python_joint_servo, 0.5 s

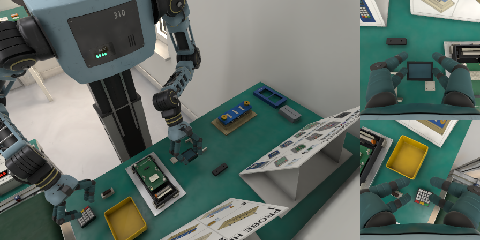R joints -46 35 15 131 43 -54 75, 339 -299 99, 50 23 -84, 42 -91 -1, 32, tips 19 -24 109, 19 24 109, -19 25 109, -19 -25 109. L joints -6 22 -50 120 -19 -78 143, 373 73 80, 58 -1 -81, -2 -100 -1, 46, tips 19 31 131, 19 -31 131, -19 -34 131, -19 34 131. Torso joints 862. Base. Camera 726 -189 741, -57 37 -73, 60 80 -6
right.servo_j([-0.801, 0.612, 0.265, 2.291, 0.759, -0.940, 1.311])
right.gripper.move(0.032)
right.move_thumb(0.019, -0.024, 0.109)
right.move_index(0.019, 0.024, 0.109)
right.move_middle(-0.019, 0.025, 0.109)
right.move_ring(-0.019, -0.025, 0.109)
left.servo_j([-0.099, 0.383, -0.866, 2.100, -0.328, -1.363, 2.500])
left.gripper.move(0.046)
left.move_thumb(0.019, 0.031, 0.131)
left.move_index(0.019, -0.031, 0.131)
left.move_middle(-0.019, -0.034, 0.131)
left.move_ring(-0.019, 0.034, 0.131)
torso.move(0.862)
base.move(0.000, 0.000, 0.000)

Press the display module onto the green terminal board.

right.servo_j([-0.802, 0.612, 0.266, 2.291, 0.760, -0.940, 1.310])
right.gripper.move(0.033)
left.servo_j([-0.006, -0.020, -1.077, 1.766, -0.556, -1.461, 2.605])
left.move_middle(-0.019, -0.009, 0.125)
left.move_ring(-0.019, 0.009, 0.125)
